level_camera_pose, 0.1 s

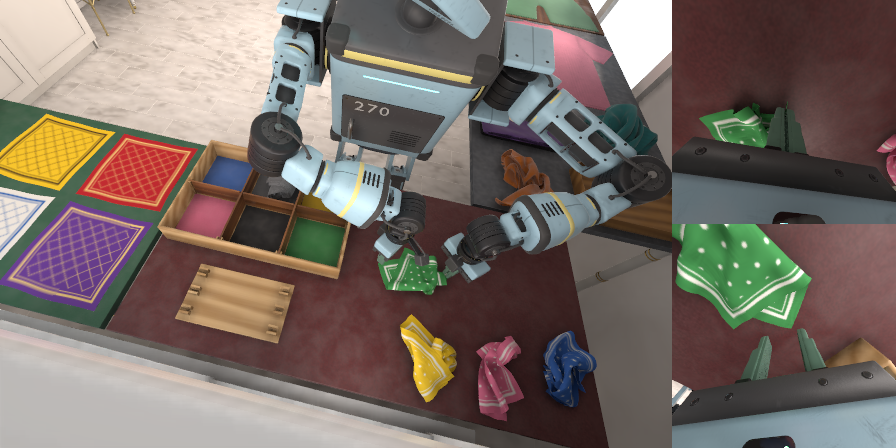R 202 733 346, 1 100 1, -71 1 -70, 37. L 378 756 310, 0 100 -1, 47 -1 -88, 2. Base. Camera 793, 7 86 51, 100 -9 0
R551683336501600501429501430037 L595689327500600499547499412002 B500500500

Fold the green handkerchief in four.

R552685335501600500439501421034 L595689327500600499547499412001
